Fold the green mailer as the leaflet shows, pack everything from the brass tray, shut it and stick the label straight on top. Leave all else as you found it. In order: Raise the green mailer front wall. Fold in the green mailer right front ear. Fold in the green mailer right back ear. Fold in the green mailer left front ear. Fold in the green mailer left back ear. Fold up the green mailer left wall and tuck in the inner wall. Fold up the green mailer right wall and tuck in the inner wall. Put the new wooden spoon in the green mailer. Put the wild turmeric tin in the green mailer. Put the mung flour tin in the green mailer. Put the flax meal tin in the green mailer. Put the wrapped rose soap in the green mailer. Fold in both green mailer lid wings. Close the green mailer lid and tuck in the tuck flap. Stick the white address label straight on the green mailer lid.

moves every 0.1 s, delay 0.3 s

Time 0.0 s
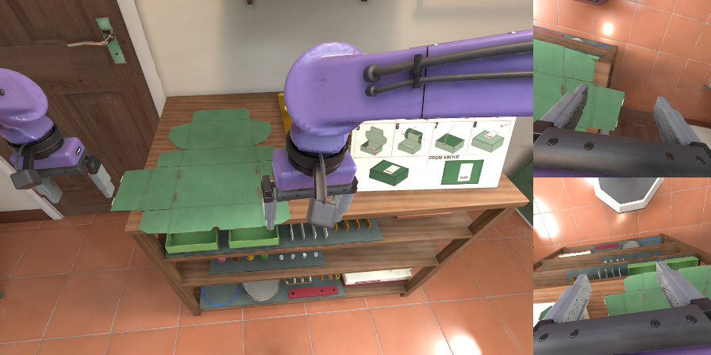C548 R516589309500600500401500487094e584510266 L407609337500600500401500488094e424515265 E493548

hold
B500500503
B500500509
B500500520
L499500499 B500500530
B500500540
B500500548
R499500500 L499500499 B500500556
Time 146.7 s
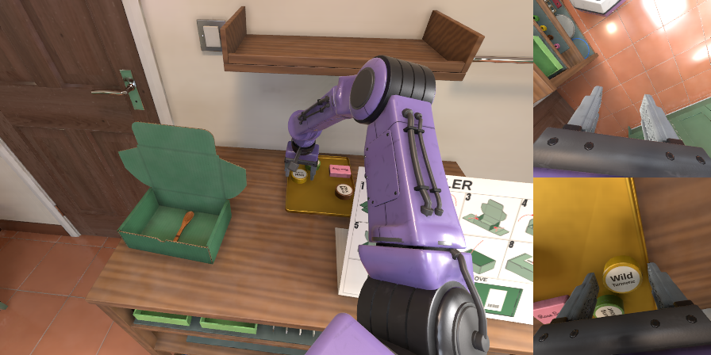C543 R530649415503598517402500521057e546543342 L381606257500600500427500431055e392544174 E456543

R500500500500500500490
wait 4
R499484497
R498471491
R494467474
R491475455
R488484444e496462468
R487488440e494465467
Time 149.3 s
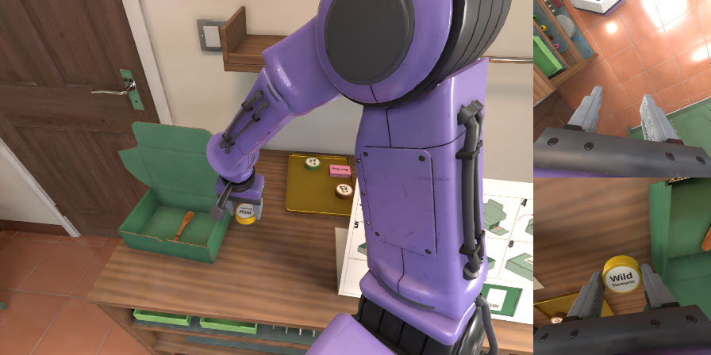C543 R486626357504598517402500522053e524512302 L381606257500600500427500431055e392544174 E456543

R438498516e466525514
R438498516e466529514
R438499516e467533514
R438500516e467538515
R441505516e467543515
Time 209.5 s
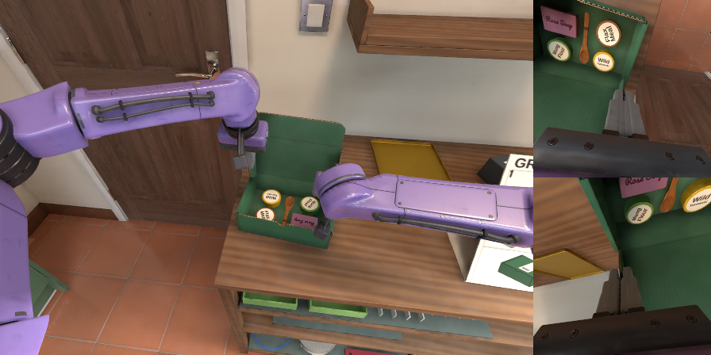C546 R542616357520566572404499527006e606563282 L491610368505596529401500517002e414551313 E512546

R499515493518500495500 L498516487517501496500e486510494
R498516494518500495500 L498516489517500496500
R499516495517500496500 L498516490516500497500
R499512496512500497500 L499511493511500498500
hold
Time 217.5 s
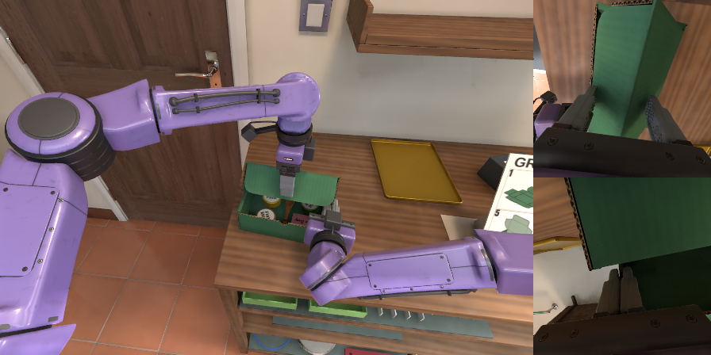C546 R541626352525525594404497526006e601576286 L515613357501600504523496597069e439552319 E512546

R500501499 L501502501499500500500
R499500497 L500503502498500501500
R497497490
R495495482
R494494475 L500501501500500500497
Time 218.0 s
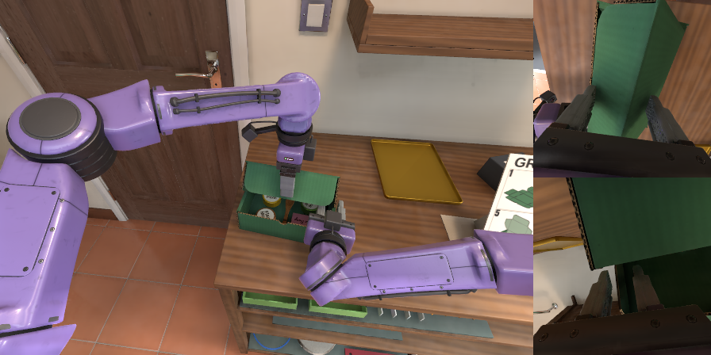C546 R541626351525525594404497526036e602576286 L516613357501600504523496597073e439552319 E512546

R495493474500500499500 L500501500501500500496
R505495480499501493500
R517496487497502485500
R525497492495502481500 L500503499501500499500
R527496493495502480500 L500505498503500499500
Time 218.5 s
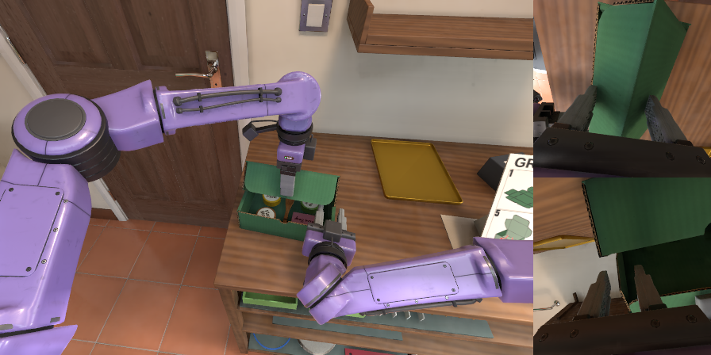C546 R539624343524525594403497526036e603578286 L515613358500600502523498597070e440553319 E512546

R527496494495502480500 L499509496507500498500e487502500
R526495495495503479500 L499512495510499498503e485503500
R524493497495503479500 L498515494514499497500
R522492499495502479500 L498517493516500496497
R518492501495500480500 L498518493516500496500
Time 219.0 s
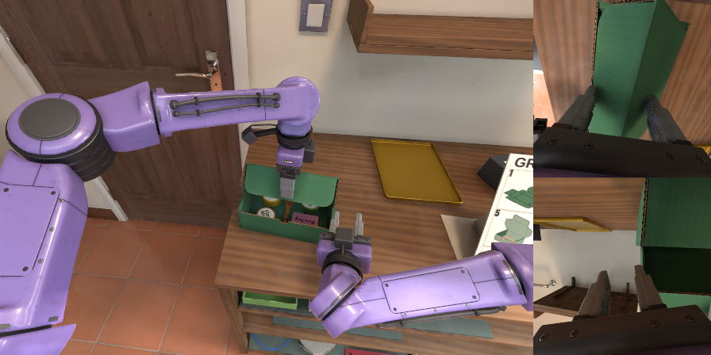C546 R549622338533523592407525527036e607574283 L515615357502600507523493597070e438553319 E512546

R514493502495498480500e505488495 L498517493516500496500
R510493502495496480500e502486496 L499515494515500497500
R509494502495495480500 L499514495514500497500
R508493503496495480500 L499513496512500497500
R507493503496495481500 L499512496510500497500
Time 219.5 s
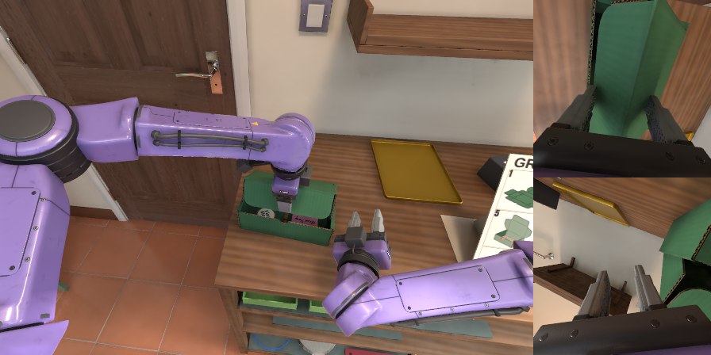C546 R558619337541518590421556525036e609569280 L515622354507595531522468592071e431553318 E512546

R507492504495495481500 L499509494501500499500
R507492504495494481500 L498507493492500502500e500506502
R507492505495494480500 L498509491483500504490
R506492505495494480500 L497512491479500505497
R506491506495495480500 L497517492476500506504
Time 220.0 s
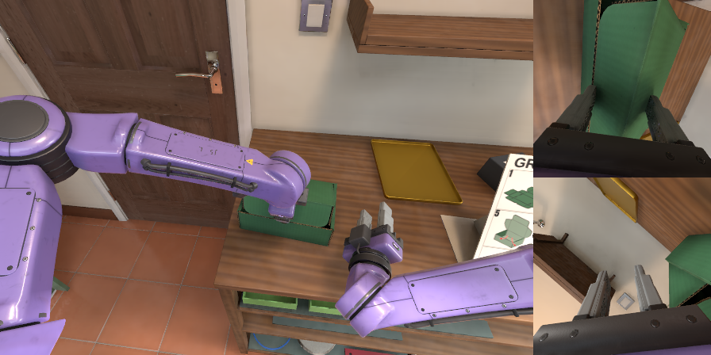C546 R562616338538512592441579514036e609560278 L514626352511587547520451585072e429552318 E512546

R506492507495495480500 L498519494476500506500
R506491507495495481500 L500510498478500504500
R506491505495495481500 L500506497481500504500
R506490504495495481500 L500505497485500503500
R505491504495495481500 L500506498490500502500e508510504
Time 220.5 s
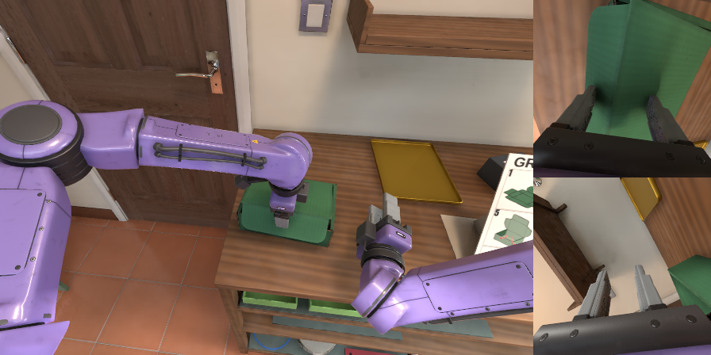C546 R565611341532508594469595503036e606549276 L513630349504598521523478595072e431555319 E512546

R504494504496497487500 L501507499494500501500
R501497502498498494500 L500508500
hold
L500506500
L500500500
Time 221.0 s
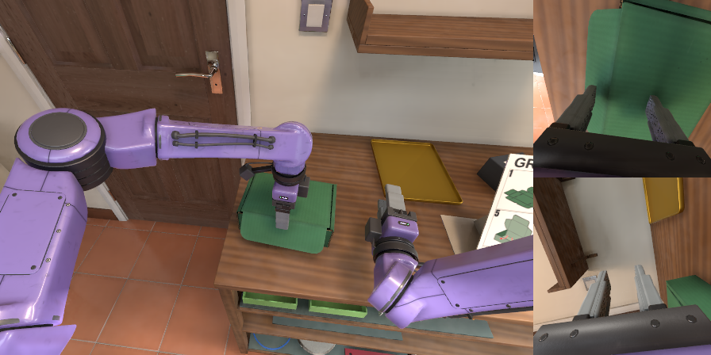C546 R567608343527507596497600494036e602538272 L513632348500600501523499597072e436559321 E512546

L500493500
L500481500
L500471500
L500476499
hold
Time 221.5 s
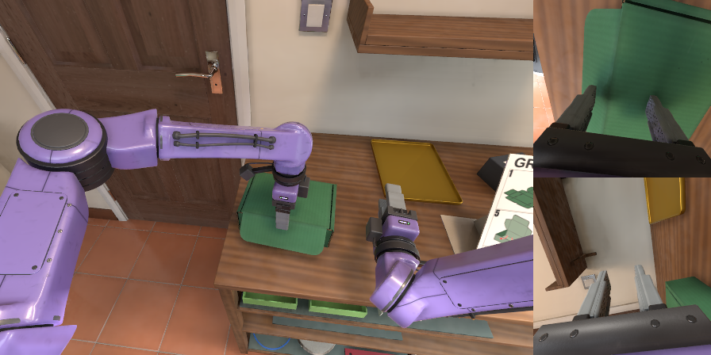C546 R567608343526507596498600493036e601538272 L513632348500600500523500597072e436559321 E512546

hold
hold
hold
hold
hold
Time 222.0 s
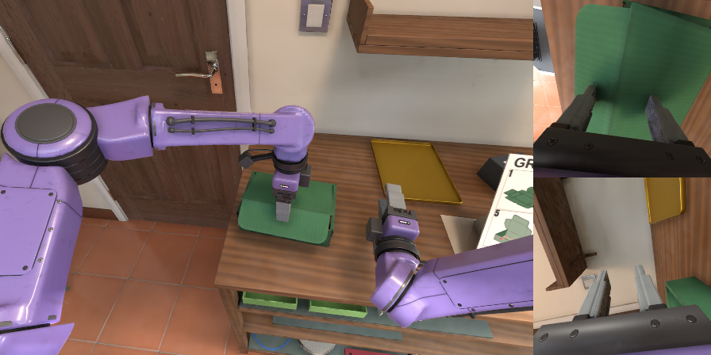C546 R567607343526507596498600493036e601538272 L513624348500600500523500597072e435555320 E512546

L500500499
hold
hold
hold
R497503501493502503540 L500491499502500499522e496498499
R495505502486504505540e498490493 L500482499504500499500e494493497
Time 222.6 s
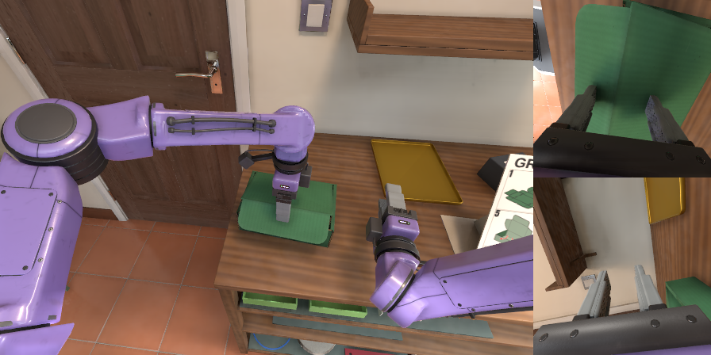C546 R567607343526507596498600493036e601538272 L513624348500600500523500597072e435554319 E512546

R492506503482506507536e497486490 L499475499506500499500e492488495
R491506502480506507500e497487490 L498474498507500499500e492486494
R491506502480505508500 L498475495507500498500
R492506503480505508500 L497477491508500498500
R492506503480505508500 L496484486508500498500
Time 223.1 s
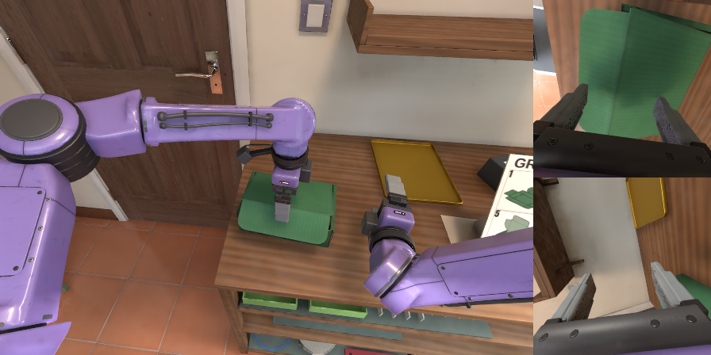C546 R565609344530524592491597477080e601535270 L513618348501600505523495597094e434552319 E512546

R492507504480506508500 L495492481508501499500
R492506504481506508500 L494499478507500499500
R492507504481505508500 L494503478505500499500
R492507504481503508500 L496502485503500499500e492499497
R491508504481501509500 L499501493
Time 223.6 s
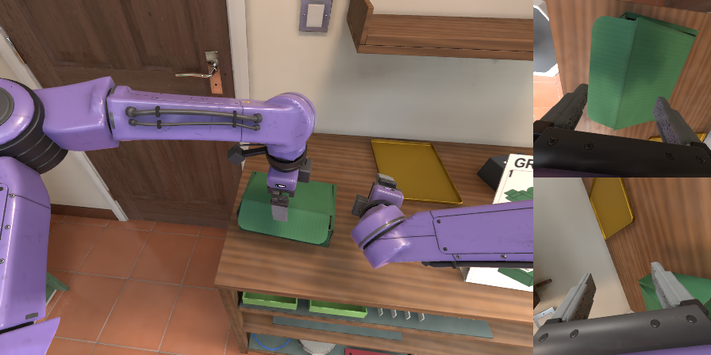C546 R562612345533556576476583450080e599530267 L511610342504598518523482596094e428546315 E512546

R491509506483498511500e512514504
R491510507484494513500
R491511507486492514500
R491510508486491514500
R491511508486491514500
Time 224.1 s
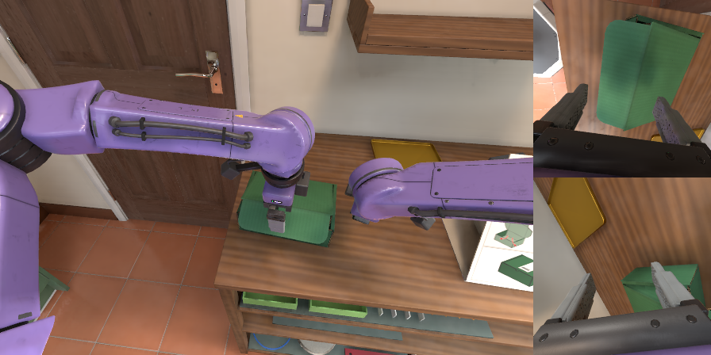C546 R558616347524579556465561429080e599532268 L510610337505597522523478595094e425544313 E512546

R491510509486491514500
R491511509487491514500
R492511509487491514500
R492512509486491514500
R492511509486491514500
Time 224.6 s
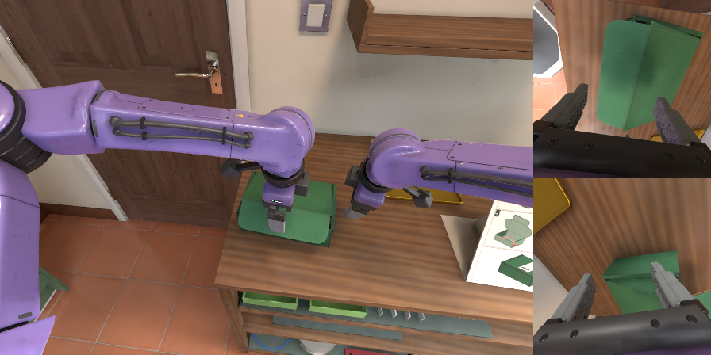C546 R553621351499593537465534413080e606542271 L510610337505597522523478595094e425544313 E512546

R492511510486491515500
R492510509488492514500
R495507506492494510500
R497503502
hold
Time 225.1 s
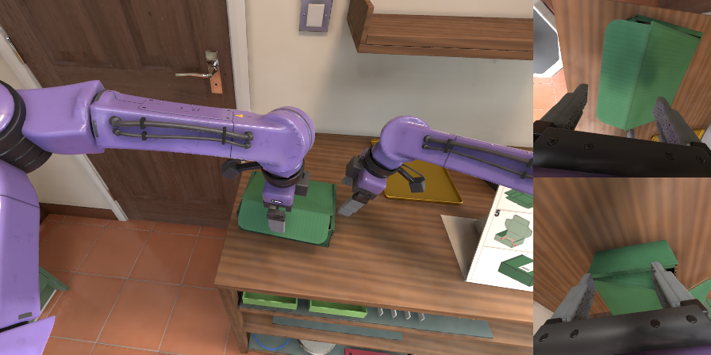C546 R550626355476596516472509404080e607554277 L510610337505597522523478595094e425544313 E512546

hold
hold
R499504500 L500509501506500499500
R497508499 L500517501513500497500
R497511498e500507503 L500522501517500496500
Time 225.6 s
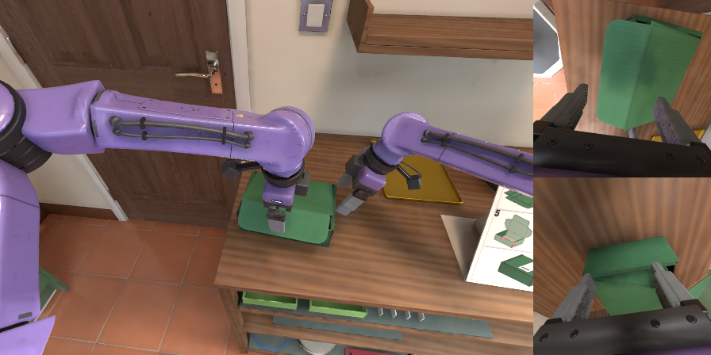C546 R549627357467594508477500403080e606559280 L510610337505597522523478595094e425544314 E512546

R498511499 L500522501518500496500
R500510500 L500523503516500496500e501507504
R500509500 L501524504513500497500e503510506
R500507500 L502523507508500498500
R500506500 L503520510
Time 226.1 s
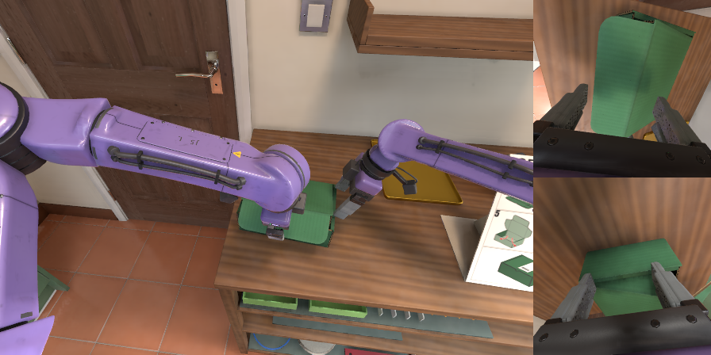C546 R548631356467594508477500403080e606561280 L510619338509590542521457588094e424545314 E512546

L503512513498500500500
L504502515495500501500
L504496515
L504494514499500500500
L503494514
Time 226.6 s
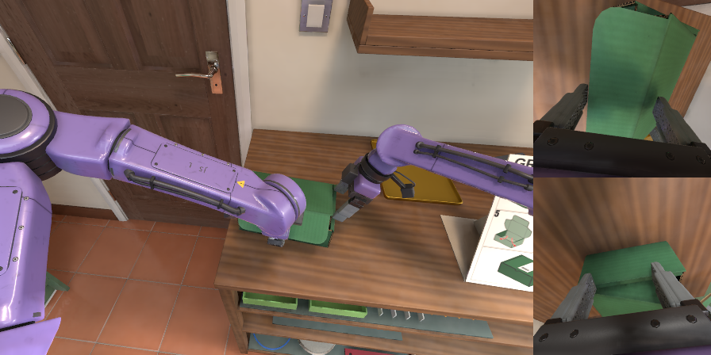C546 R548634356467594508477500403080e606562281 L511627342511587549520450584094e427550316 E512546

L503495516
L503498517498500500500e502507503
R500502500 L504501518496500501500
L504504518493500501500
L504506518491500502500
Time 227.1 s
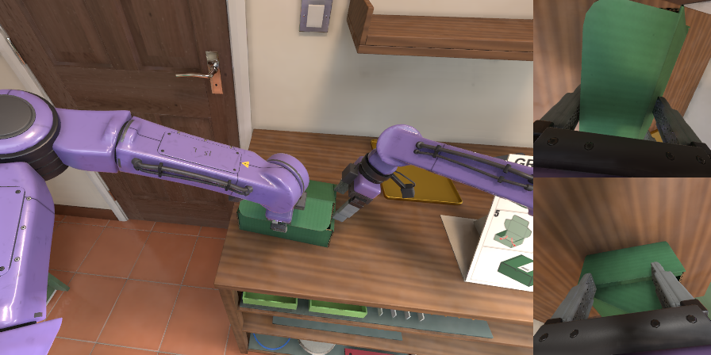C546 R548634356467594508477500403080e606562281 L513625348511588547520452585094e427550317 E512546

L503509517490499502500
L503511515489499503500
L501513510490499502500
L500514506
hold
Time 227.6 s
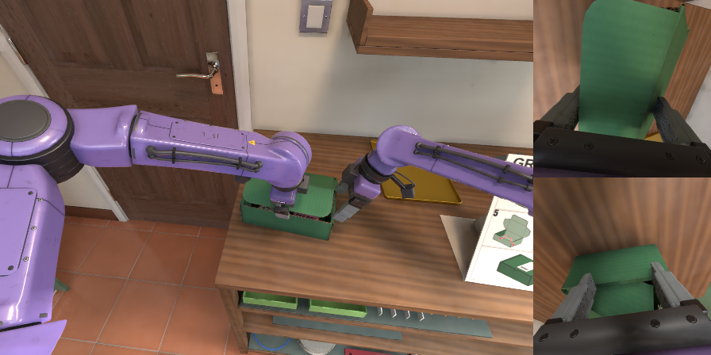C546 R548634357467594509477501403080e606562282 L515624356510591541522458588094e430553319 E512546

hold
L500508502494500501500
L500502500497501500500
L499495497
L498487492e495495497
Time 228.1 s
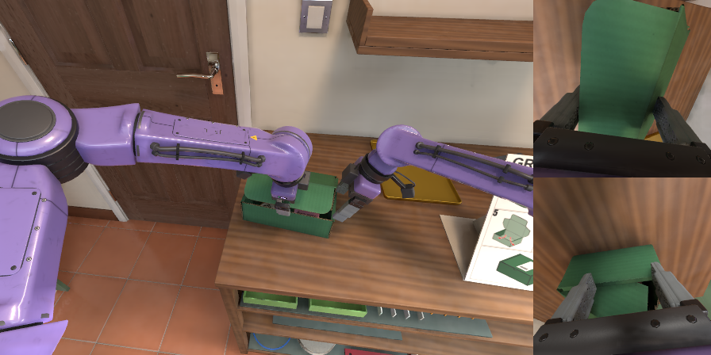C546 R548633357467594509477501403080e607562282 L515623359510591540523459588094e431553320 E512546

R500503500 L497477487495500501500e493491495
R500504500 L496471484494500502500e494488494
R500505500 L496470486491500503500
R500506500 L497472492488500503500
L500479502486500504500
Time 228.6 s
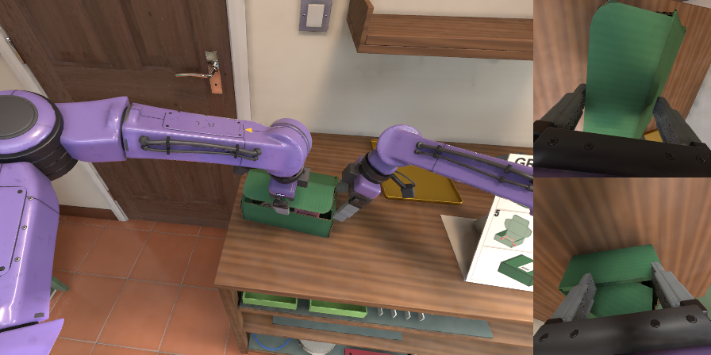C546 R548633356467594509477501403080e607562281 L514617354510592537524461589094e429550317 E512546

L503485510485500504500
L504493510489500503500
hold
L500500502
hold
